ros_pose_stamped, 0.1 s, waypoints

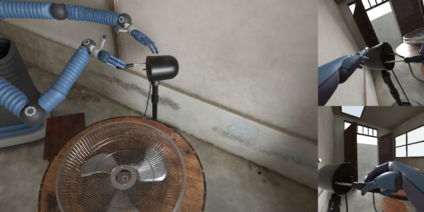R 906 -426 836, 79 -34 -51, -7 -88 47, 17, tips 15 27 144, 24 56 142, 8 62 143, -9 36 58. L 1037 -331 828, 2 -53 -85, -69 61 -40, 5, tips 62 -120 84, 26 -137 132, -5 -143 138, -21 -132 135. Camera 765 -1476 1616, 23 65 -73, 96 -29 5
right_pose: {position: {x: 0.9057, y: -0.4258, z: 0.8364}, orientation: {x: 0.865, y: 0.078, z: 0.437, w: 0.234}}
right_gripper: {position: 0.0168}
right_thumb: {thumb_x: 0.0150, thumb_y: 0.0268, thumb_z: 0.1443}
right_index: {index_x: 0.0238, index_y: 0.0558, index_z: 0.1417}
right_middle: {middle_x: 0.0076, middle_y: 0.0615, middle_z: 0.1425}
right_ring: {ring_x: -0.0089, ring_y: 0.0360, ring_z: 0.0578}
left_pose: {position: {x: 1.0369, y: -0.3307, z: 0.8279}, orientation: {x: 0.358, y: -0.892, z: 0.260, w: 0.093}}
left_gripper: {position: 0.0049}
left_thumb: {thumb_x: 0.0619, thumb_y: -0.1200, thumb_z: 0.0837}
left_index: {index_x: 0.0264, index_y: -0.1365, index_z: 0.1324}
left_middle: {middle_x: -0.0053, middle_y: -0.1433, middle_z: 0.1380}
left_ring: {ring_x: -0.0206, ring_y: -0.1322, ring_z: 0.1352}

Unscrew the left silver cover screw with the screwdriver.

right_pose: {position: {x: 0.9074, y: -0.4242, z: 0.8338}, orientation: {x: 0.813, y: 0.149, z: 0.425, w: 0.369}}
right_gripper: {position: 0.0024}
right_thumb: {thumb_x: 0.0182, thumb_y: 0.0522, thumb_z: 0.1423}
right_index: {index_x: 0.0216, index_y: 0.0459, index_z: 0.1379}
right_middle: {middle_x: 0.0065, middle_y: 0.0453, middle_z: 0.1351}
right_ring: {ring_x: -0.0089, ring_y: 0.0361, ring_z: 0.0578}
left_pose: {position: {x: 1.0375, y: -0.3300, z: 0.8277}, orientation: {x: 0.358, y: -0.892, z: 0.261, w: 0.093}}
left_gripper: {position: 0.0060}
left_thumb: {thumb_x: 0.0615, thumb_y: -0.1208, thumb_z: 0.0835}
left_index: {index_x: 0.0262, index_y: -0.1376, index_z: 0.1324}
left_middle: {middle_x: -0.0049, middle_y: -0.1429, middle_z: 0.1385}
left_ring: {ring_x: -0.0208, ring_y: -0.1328, ring_z: 0.1355}
